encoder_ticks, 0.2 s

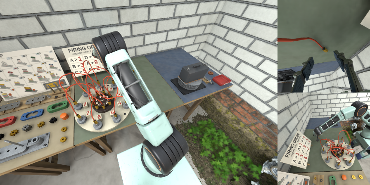R joints -14 51 -6 71 -46 63 -72, 689 -82 76, 18 -69 -70, 96 26 -1, 70. Torso joints 305. Base. Camera -8 106 587, 60 -25 -76, -38 -92 0
1890,2632,1977,2850,1520,2766,1234,70,305,0,0,2048

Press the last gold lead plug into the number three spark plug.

1887,2648,1969,2850,1508,2756,1244,70,305,0,0,2048
